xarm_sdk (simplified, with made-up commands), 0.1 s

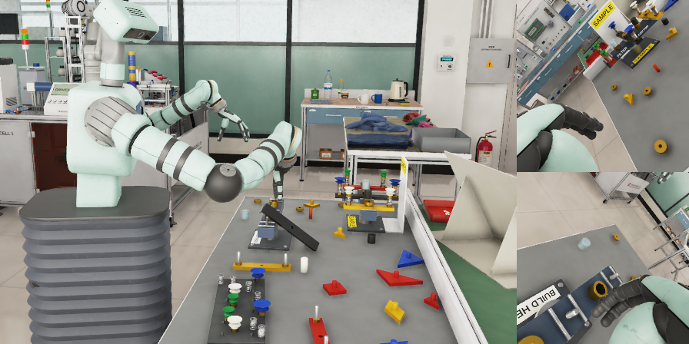R 498 -48 948, 0 -11 -99, 10 99 -11, 33, tips 13 17 105, 21 62 105, 6 63 105. L 401 412 1038, 0 0 -100, -98 17 0, 81, tips 13 10 103, 18 -89 104, 3 -90 105. Base. Camera 231 -1566 1382, 13 96 -23, 99 -13 1
right.set_servo_cartesian([497.9, -48.3, 948.0, -173.6, 0.8, 174.5])
right.set_gripper_position(349)
right.move_thumb(12.9, 16.6, 104.8)
right.move_index(20.8, 62.1, 105.4)
right.move_middle(5.7, 62.5, 105.1)
left.set_servo_cartesian([400.5, 412.2, 1038.2, -180.0, 0.0, -100.0])
left.set_gripper_position(850)
left.move_thumb(12.7, 10.3, 103.3)
left.move_index(17.8, -89.0, 104.3)
left.move_middle(3.4, -89.5, 105.2)
base.move(0.0, 0.0, 0.0)

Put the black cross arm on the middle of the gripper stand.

right.set_servo_cartesian([506.1, -61.5, 946.6, -169.2, -0.5, 181.0])
right.set_gripper_position(374)
right.move_thumb(13.0, 15.0, 104.6)
right.move_index(20.1, 63.2, 105.3)
right.move_middle(5.6, 63.6, 105.0)
left.set_servo_cartesian([400.4, 412.2, 1038.2, -180.0, -0.1, -100.0])
